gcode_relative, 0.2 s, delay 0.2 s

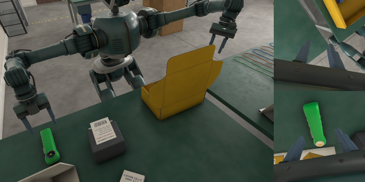R 365 -547 899, 25 0 -97, 1 100 0, 75. L 486 293 1003, -2 -26 -96, -80 -57 17, 40. Base. Camera 969 -479 1441, -65 41 -64, 56 83 -5

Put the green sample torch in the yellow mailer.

T1 G91 G1 X-0.6 Y-0.4 Z-0.3
